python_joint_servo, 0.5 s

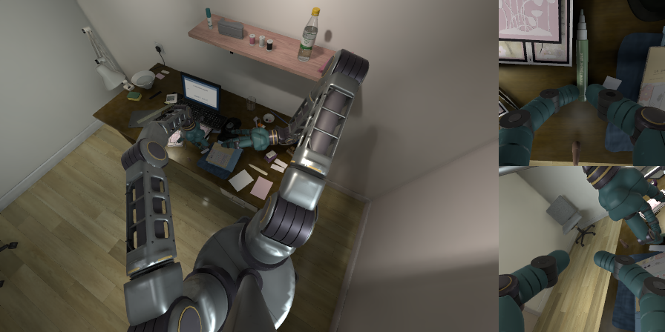R joints 62 47 4 114 65 71 -40, 543 -346 255, 61 78 -14, 51 -52 -69, 35, tips 0 -33 231, 37 164 206, 0 30 234, -37 165 206. L joints -21 92 11 43 -34 55 64, 789 -266 30, 3 -6 -100, -93 -37 0, 8, tips 0 20 232, 37 -153 216, 0 -16 234, -37 -153 216. Torso joints 183. Camera 25 -48 1115, 34 -30 -89, -66 -75 0
right.servo_j([1.075, 0.824, 0.066, 1.983, 1.135, 1.239, -0.689])
right.gripper.move(0.035)
right.move_thumb(0.000, -0.033, 0.231)
right.move_index(0.037, 0.164, 0.206)
right.move_middle(0.000, 0.030, 0.234)
right.move_ring(-0.037, 0.165, 0.206)
left.servo_j([-0.362, 1.599, 0.191, 0.756, -0.588, 0.955, 1.123])
left.gripper.move(0.008)
left.move_thumb(0.000, 0.020, 0.232)
left.move_index(0.037, -0.153, 0.216)
left.move_middle(0.000, -0.016, 0.234)
left.move_ring(-0.037, -0.153, 0.216)
torso.move(0.183)

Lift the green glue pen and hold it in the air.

right.servo_j([1.075, 0.825, 0.068, 1.986, 1.141, 1.236, -0.693])
right.gripper.move(0.036)
right.move_thumb(0.000, -0.034, 0.232)
right.move_index(0.037, 0.165, 0.207)
right.move_middle(0.000, 0.031, 0.234)
right.move_ring(-0.037, 0.165, 0.207)
left.servo_j([-0.307, 1.391, 0.246, 1.062, -0.599, 0.838, 1.201])
left.gripper.move(0.000)
left.move_thumb(0.000, 0.016, 0.230)
left.move_index(0.037, -0.155, 0.214)
left.move_middle(0.000, -0.010, 0.232)
left.move_ring(-0.037, -0.155, 0.214)
